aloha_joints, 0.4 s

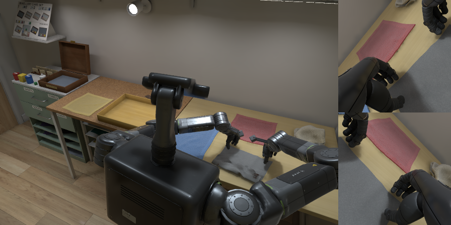R joints 108 37 -123 83 72 -34 47, 641 -204 783, 0 0 -100, 97 24 0, 36, tips 15 21 125, 21 72 125, 4 72 125, -12 73 122, -28 75 109. L joints 76 8 -70 68 40 -67 42, 645 -28 782, 0 0 -100, -96 28 0, 36, tips 15 -22 124, 21 -72 125, 4 -73 125, -13 -72 122, -28 -75 109. Torso joints 199. Base. Camera -337 -272 1602, 71 46 -54, 54 -84 -1
[1.324, 0.143, -1.218, 1.185, 0.690, -1.176, 0.730, 0.37, 0.015, -0.022, 0.124, 0.021, -0.072, 0.125, 0.004, -0.073, 0.125, -0.013, -0.072, 0.122, -0.028, -0.075, 0.109, 1.880, 0.650, -2.149, 1.449, 1.265, -0.587, 0.821, 0.37, 0.015, 0.021, 0.125, 0.021, 0.072, 0.125, 0.004, 0.072, 0.125, -0.012, 0.073, 0.122, -0.028, 0.075, 0.109, 0.199, 0.000, 0.000, 0.000]

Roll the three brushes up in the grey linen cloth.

[1.301, 0.146, -1.226, 1.191, 0.670, -1.162, 0.742, 0.38, 0.015, -0.021, 0.124, 0.021, -0.072, 0.125, 0.004, -0.073, 0.125, -0.013, -0.072, 0.121, -0.028, -0.074, 0.109, 1.857, 0.656, -2.152, 1.464, 1.225, -0.581, 0.854, 0.37, 0.015, 0.021, 0.125, 0.021, 0.072, 0.125, 0.004, 0.072, 0.125, -0.012, 0.073, 0.122, -0.028, 0.075, 0.109, 0.199, 0.000, 0.000, 0.000]
